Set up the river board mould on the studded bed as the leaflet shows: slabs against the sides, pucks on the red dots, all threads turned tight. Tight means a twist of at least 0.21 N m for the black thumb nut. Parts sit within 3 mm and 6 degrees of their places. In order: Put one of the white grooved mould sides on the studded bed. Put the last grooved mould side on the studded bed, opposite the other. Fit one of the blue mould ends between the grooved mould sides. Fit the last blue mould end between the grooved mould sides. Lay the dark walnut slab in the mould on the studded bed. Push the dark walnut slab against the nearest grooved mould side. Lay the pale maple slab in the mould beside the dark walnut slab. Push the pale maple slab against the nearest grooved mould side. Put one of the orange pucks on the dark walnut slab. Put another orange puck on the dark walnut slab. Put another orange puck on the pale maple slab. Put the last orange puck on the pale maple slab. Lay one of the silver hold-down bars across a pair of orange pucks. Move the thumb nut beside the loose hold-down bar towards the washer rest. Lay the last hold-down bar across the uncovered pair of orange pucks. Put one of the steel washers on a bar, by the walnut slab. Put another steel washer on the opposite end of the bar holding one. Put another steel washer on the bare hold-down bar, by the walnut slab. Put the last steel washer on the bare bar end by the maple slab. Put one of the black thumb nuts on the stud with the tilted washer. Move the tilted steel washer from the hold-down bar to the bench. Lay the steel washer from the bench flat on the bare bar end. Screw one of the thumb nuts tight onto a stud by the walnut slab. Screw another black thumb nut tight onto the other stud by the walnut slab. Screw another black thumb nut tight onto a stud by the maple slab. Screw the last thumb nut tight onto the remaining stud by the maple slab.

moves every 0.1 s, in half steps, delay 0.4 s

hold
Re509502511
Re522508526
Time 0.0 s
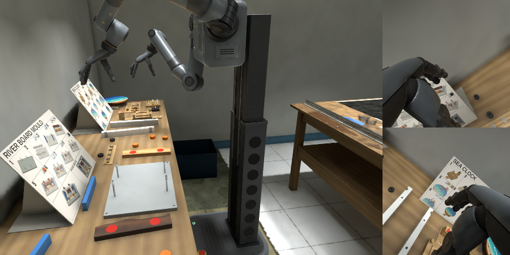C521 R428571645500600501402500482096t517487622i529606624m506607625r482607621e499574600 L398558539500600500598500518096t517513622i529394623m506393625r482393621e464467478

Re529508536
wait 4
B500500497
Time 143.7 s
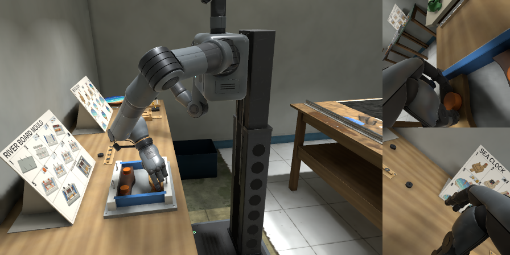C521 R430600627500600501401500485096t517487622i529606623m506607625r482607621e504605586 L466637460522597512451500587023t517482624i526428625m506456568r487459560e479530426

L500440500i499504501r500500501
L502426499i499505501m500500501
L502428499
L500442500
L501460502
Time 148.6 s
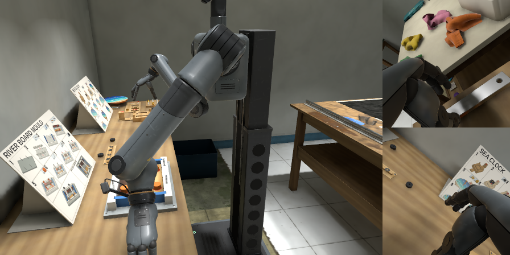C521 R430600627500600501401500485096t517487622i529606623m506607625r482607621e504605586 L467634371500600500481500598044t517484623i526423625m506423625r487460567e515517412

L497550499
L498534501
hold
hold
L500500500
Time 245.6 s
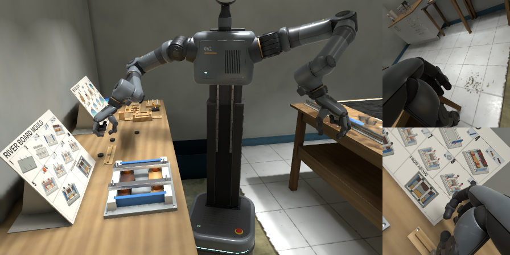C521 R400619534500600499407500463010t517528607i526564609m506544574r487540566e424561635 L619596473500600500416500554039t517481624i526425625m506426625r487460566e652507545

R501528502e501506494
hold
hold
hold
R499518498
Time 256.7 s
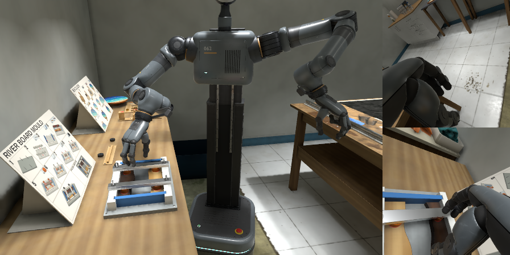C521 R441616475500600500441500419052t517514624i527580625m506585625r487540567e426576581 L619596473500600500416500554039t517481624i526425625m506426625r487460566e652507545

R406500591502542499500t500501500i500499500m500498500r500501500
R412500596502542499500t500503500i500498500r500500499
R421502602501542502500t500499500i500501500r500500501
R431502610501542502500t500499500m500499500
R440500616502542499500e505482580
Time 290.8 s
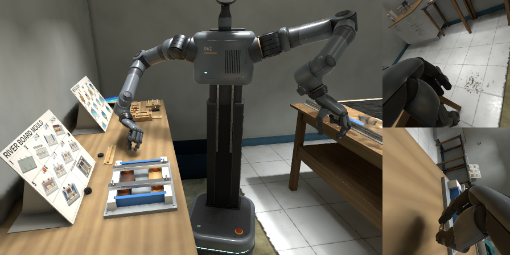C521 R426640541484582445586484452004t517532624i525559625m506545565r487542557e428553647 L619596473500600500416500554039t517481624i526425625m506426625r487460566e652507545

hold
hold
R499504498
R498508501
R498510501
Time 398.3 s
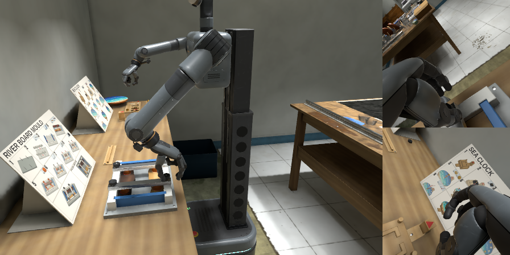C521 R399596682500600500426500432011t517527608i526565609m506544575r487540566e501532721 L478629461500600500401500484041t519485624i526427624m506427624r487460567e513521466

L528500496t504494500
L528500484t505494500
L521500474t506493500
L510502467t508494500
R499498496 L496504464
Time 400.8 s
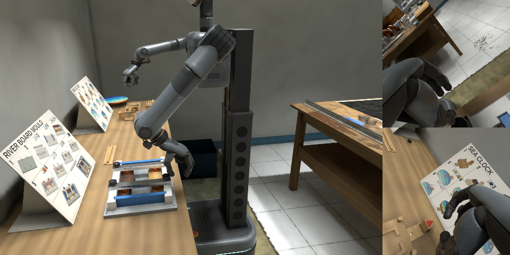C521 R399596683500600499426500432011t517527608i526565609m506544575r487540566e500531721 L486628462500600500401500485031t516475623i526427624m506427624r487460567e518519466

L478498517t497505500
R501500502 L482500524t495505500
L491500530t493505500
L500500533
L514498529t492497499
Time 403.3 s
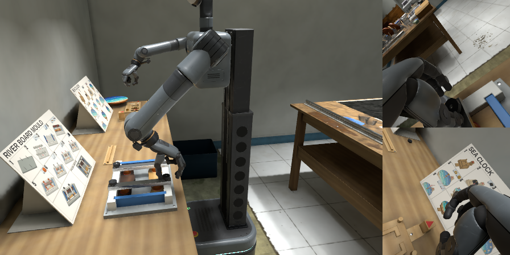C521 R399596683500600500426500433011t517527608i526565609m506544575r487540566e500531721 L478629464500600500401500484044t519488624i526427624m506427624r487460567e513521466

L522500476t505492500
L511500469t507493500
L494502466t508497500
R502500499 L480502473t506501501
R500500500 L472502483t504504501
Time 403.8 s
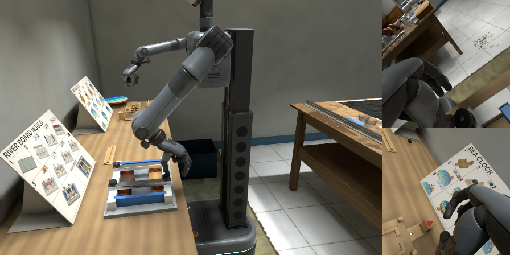C521 R399596682500600500426500433011t517527608i526565609m506544575r487540566e500531721 L485629465500600501401500485037t509481623i526427624m506427624r487460567e517518466

L470500498t502505501
L471500507t500507501
L473500518t497508501
L479500523t495509501
R499502503 L487500520t493509501
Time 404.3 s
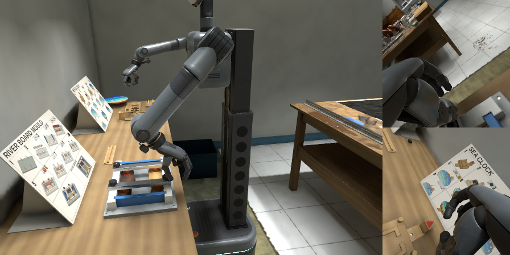C521 R399595682500600500426500432011t517527608i526565609m506544575r487540566e500532721 L483629458500600500401500484029t520473623i526427624m506427624r487460567e515520466

R501502504
L501498509t492501499
R500500500 Lt493498499
Lt495496499
Lt498494499
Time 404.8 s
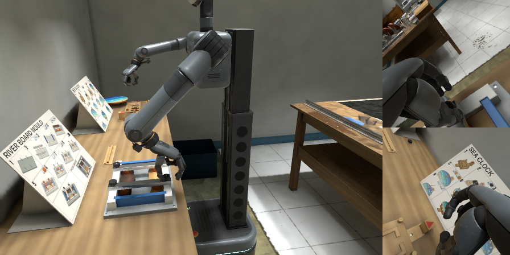C521 R399596682500600500426500432011t517527608i526565609m506544575r487540566e500532721 L478629461500600500401500484040t520484624i526427624m506427624r487460567e513522466

R499500498 L504500502t500493500
L507500510t501493500
L509500521t502492500
R503498501 L517500522t502491499
L524502518t502491499
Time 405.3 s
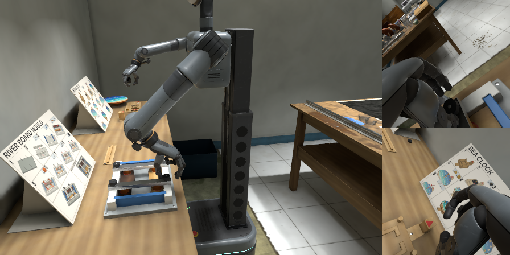C521 R399596682500600500426500433011t517527608i526565609m506544575r487540566e500531721 L477629462500600500401500485041t513485623i526427624m506427624r487460567e513522466

L529502507t503490499
R503500501 L530500495
L527500482t505493499
L521500474t505496500
L508502468
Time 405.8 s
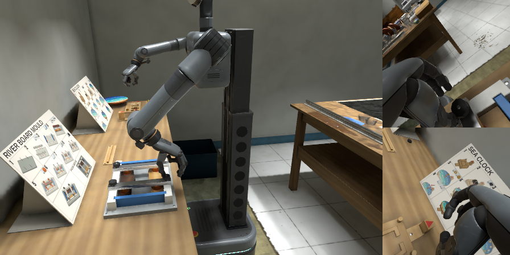C521 R399596682500600500426500433011t517527608i526565609m506544575r487540566e500531721 L481629467500600500401500485037t514481623i526427624m506427624r487460567e515520466

L495502470t501503501
L483500478t499505500
L476500489t499506500
R501500502 L471500500
L468500507t497509501
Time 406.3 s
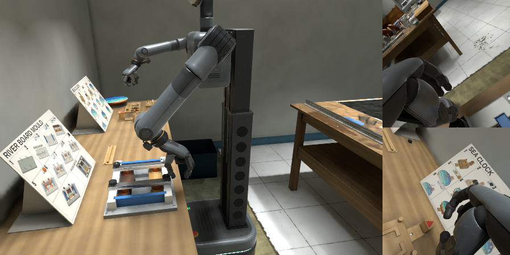C521 R399596682500600500426500432011t517527608i526565609m506544575r487540566e500532721 L486629461500600500401500485029t518473623i526427624m506427624r487460567e517519466

L472500519t495510501
R497502502 L479500526t494511501
L489500534t492509501
L502498535t490504500
L514498529t493498500
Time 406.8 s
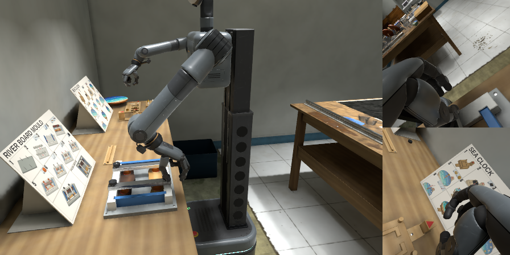C521 R399595682500600500426500432011t517527608i526565609m506544575r487540566e500532721 L480629459500600500401500484031t521475623i526427624m506427624r487460567e514522466

R502498499 L524500518t498496500
L527502504t503495500
L527502494t504495500
R499500498 L526500485t505494500
L524500475t507493500
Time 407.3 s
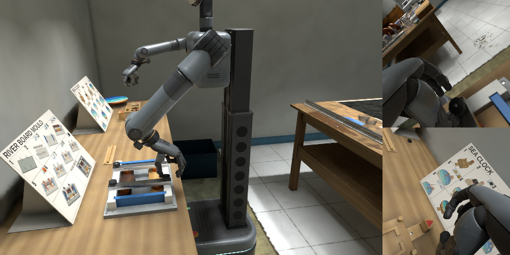C521 R399596683500600500426500433011t517527608i526565609m506544575r487540566e500532721 L479629466500600500401500485041t512485624i526427624m506427624r487460567e514521466

L513500465t509492499
L500502460t511494500
L482504466t510500500
R499500498 L470504484t503502500
L470500498t498503500
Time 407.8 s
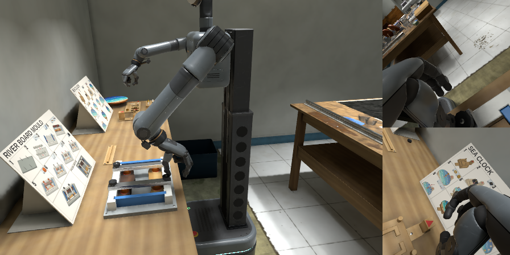C521 R399596683500600499426500433011t517527608i526565609m506544575r487540566e500531721 L485629465500600501401500486036t510480623i526427624m506427624r487460567e517519466

L474496508t496504501
L476496514t495504501
L471498517t493507501
R498502501 L469498518t491511501
R496504505 L469498518t489514501
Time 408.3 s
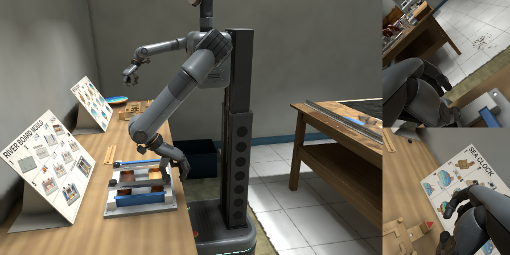C521 R399596682500600500426500432011t517527608i526565609m506544575r487540566e500532721 L481630459501600500401501484031t522475622i526427624m506427624r487460567e514522466

L473498518t487517502
R497504507 L486498514t487513501
Lt499501500
R501496494 L505500497t504495500
L507502496t505494500
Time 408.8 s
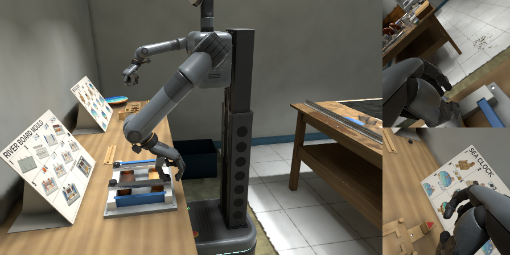C521 R399595682500600500426500432011t517527608i526565609m506544575r487540566e501532721 L475629460500600500401500484035t518479623i526427624m506427624r487460567e511524466

R498500497 L505500497
R497502499
hold
R501500502 L499500503
R503500501 L498502501
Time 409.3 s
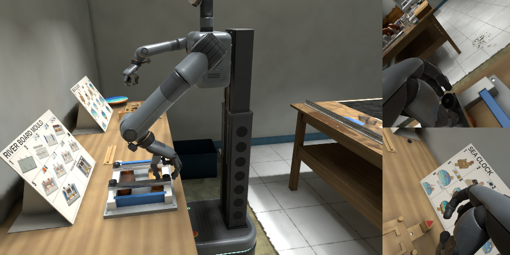C521 R399595682500600500426500433011t517527608i526565609m506544575r487540566e500532721 L475629461500600500401500485037t516481624i526427624m506427624r487460567e511523466

R503500501 Lt501494500i500504500m500504500
hold
Li500504500m500504500
Lt500500499i500504500m500504500
Li500504500m500504500
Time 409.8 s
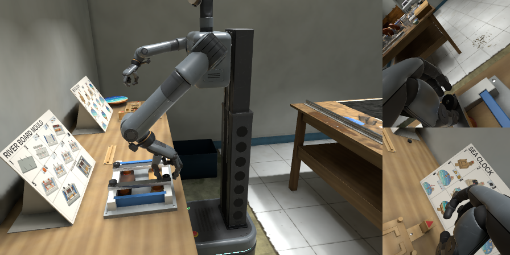C521 R399596682500600500426500432011t517527608i526565609m506544575r487540566e500532721 L475629461500600500401500484036t516480624i526427624m506427624r487460567e511524466

Li500504500m500504500
Lt500501500i500504500m500504500
Li500504500m500504500
Li500504500m500504500
Li500499500m500505500
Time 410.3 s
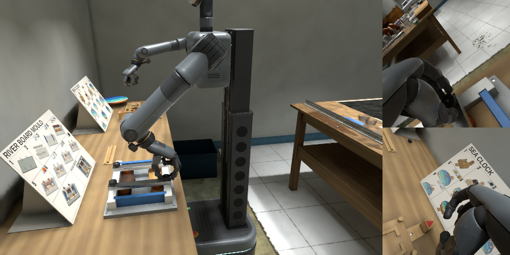C521 R399596682500600500426500432011t517527608i526565609m506544575r487540566e500532721 L475629461500600500401500484025t517476623i525434624m506434624r487460567e511524466

Lt501493499i500504499m500503499
Lt502477494i499511496m500509495r500500498
Lt503471491i499515495m500512493r500500497
Lm500512494r500500497
L500498500500504500500t503472491i499516495m500513494r500500497
L500498500498512501500r500500497
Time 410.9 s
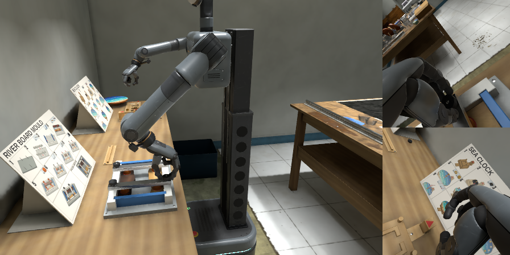C521 R399596682500600500426500432011t517527608i526565609m506544575r487540566e500532721 L475629461500600500401500484020t517476623i525438625m506439625r487460567e511524466

L499498498498520501500r500500497
L499500498500530500500t504471489i499517493m500514493r500500497
L499500498500536500500t504467487i498519492m500516492r500500497
L499500498500536500500t503464484i498521491m500517491
L499500498500536500500t502463483i498523490m500517491r500499498
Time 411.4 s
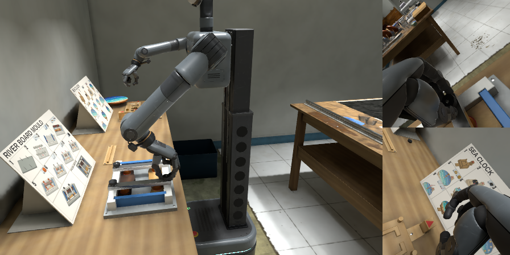C521 R399596682500600500426500432011t517527608i526565609m506544575r487540566e500532721 L475629461500600500400500491018t517473623i525438625m506440624r487460562e512523466

L499498498500538500500
L499498498500538500500r500499499
L499500498500538500500
L498498497498538501500t499464484m500516492r500498499
L498498497498538501500
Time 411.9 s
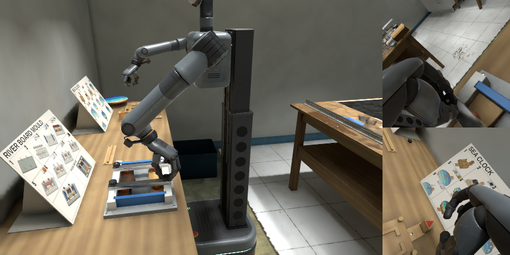C521 R399596682500600500426500432011t517527608i526565609m506544575r487540566e500532721 L475629462500600500403500523016t521472623i525437625m506441624r487459558e512522466

L498498497500532500500t497464484
L498498497501522502500
L496500498501516502500
L496498498500514500500
L496498498500514500500t495464484m500515492
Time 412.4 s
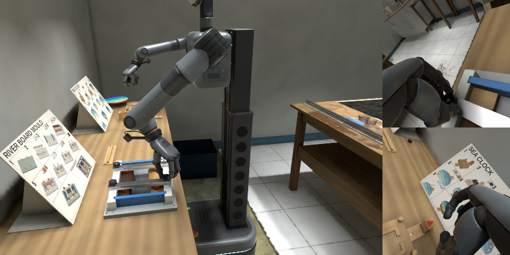C521 R399596682500600500426500432011t517527608i526565609m506544575r487540566e500532721 L475629462500600500416500555015t522472623i525437625m506442624r486457556e514520466

L496500498500514500500
L500500500500496500500
hold
hold
hold
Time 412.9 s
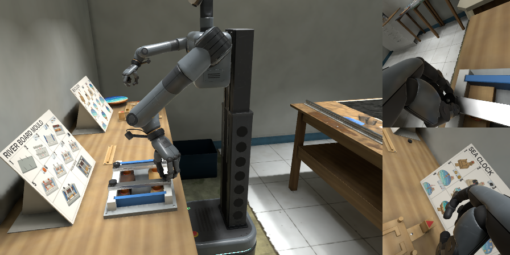C521 R399596682500600500426500432011t517527608i526565609m506544575r487540566e500532721 L475629461500600501424500565015t522472623i525437625m506442624r486457556e515519466

Lt495464483
Lt497476491i499516494m500510495
Lt499494499i500504499m500503499
Lt501500500i500499500m500499500
Lt500501500i500499500m500499500
Lt499501500i500499500m500498500
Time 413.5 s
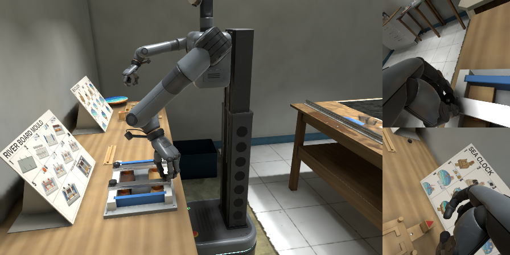C521 R399596682500600500426500432011t517527608i526565609m506544575r487540566e500532721 L475629461500600500422500563016t520472623i525437625m506442624r486457556e515520466

Lt499502500i500499500m500497500
Lt499506500i501494500m500490500r500501502
Lt498510500i501489499m500483500r500501505
Lt497506500i501491499m500485500r500501505
L500500500t497502500i500496499m500494500r500501505
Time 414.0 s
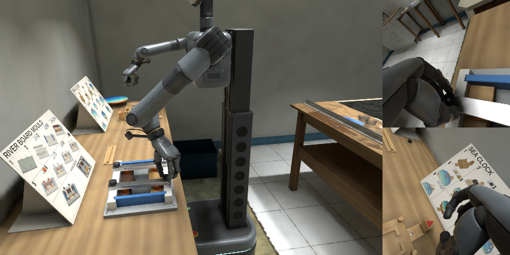C521 R399596682500600500426500432011t517527608i526565609m506544575r487540566e500532721 L475629462500600500422500563022t521475623i525434625m506439624r486457556e515520466

Lr500501505
Li500501500m500502500r500501504
L500492500r500501503
L500470500
L491446504500506500500
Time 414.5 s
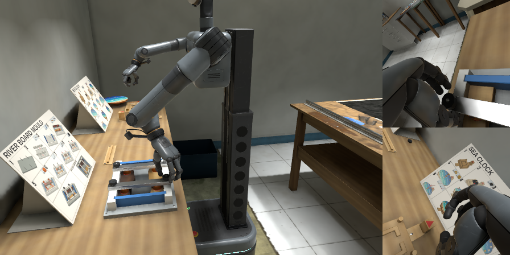C521 R399596682500600500426500432011t517527608i526565609m506544575r487540566e500532721 L475629461500600500423500563042t517482623i526424624m506423624r487459564e515520466

L467432512500522500500
L444432517500536500500
L434444520500546500500
L432458521500552500500
L432466521498554501500
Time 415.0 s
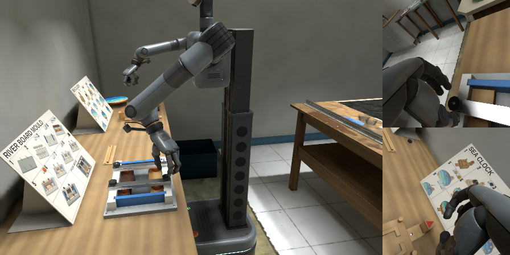C521 R399596682500600500426500432011t517527608i526565609m506544575r487540566e500532721 L471619462500600501428499569041t517482623i526425624m506425624r487460566e518515467

L435468521498552501500
L437468520500552500500
L437468520500552500500
L438470519498548501500
L443472519498544501500
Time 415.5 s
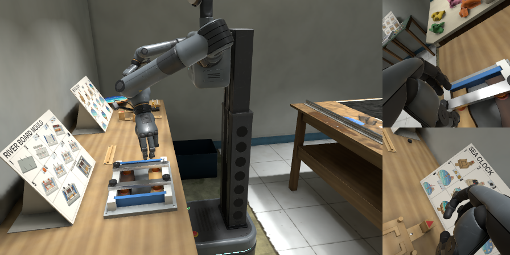C521 R399596682500600500426500432011t517527608i526565609m506544575r487540566e500532721 L453607468500600500467500594041t517482623i526425624m506425624r487460566e516514467

L446472516501538502500
L452476515501530502500
L460480512500522500500
L469486508500516500500
L484492505
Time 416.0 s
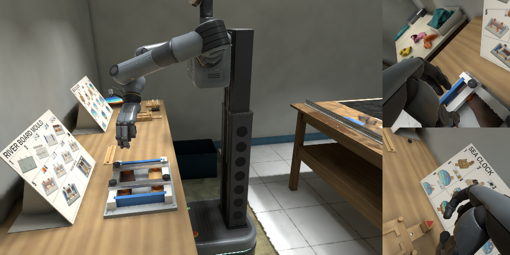C521 R399596682500600500426500432011t517527608i526565609m506544575r487540566e500532721 L437599473500600500511500599041t517482623i526425624m506425624r487460566e514513467

hold
hold
L502500499
hold
hold
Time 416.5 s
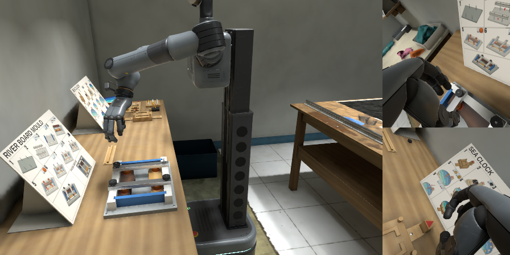C521 R399596682500600500426500432011t517527608i526565609m506544575r487540566e500532721 L430596475501600500523500597041t517482623i526425624m506425624r487460566e512514467

B499500506
B495500518
B491500534
R502498496 L505498497 B487499549
L507498496 B484499560
R502496496 L505500497 B482499567
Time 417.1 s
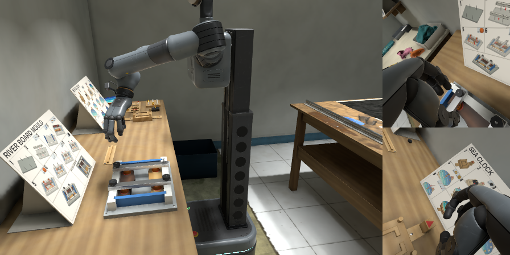C521 R398596681500600500427500432011t517527608i526565609m506544575r487540566e499532720 L431596474500600500522500598041t517482623i526425624m506425624r487460566e515514467

B482499569
L501500502 B482499569
B483499565
B484499557
B487499546
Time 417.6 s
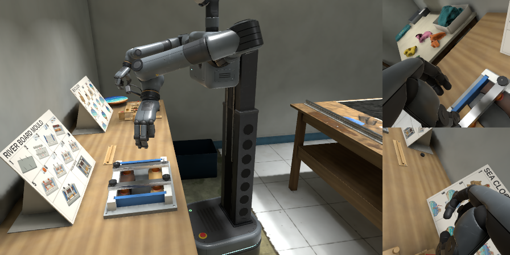C521 R391596654500600500443500418011t517527608i526565609m506544575r487540566e480531713 L467596458500600500501500600041t517482623i526425624m506425624r487460566e553514470

L498498501 B491500531
R497502502 B496500515
R496504505 L491500501
hold
hold
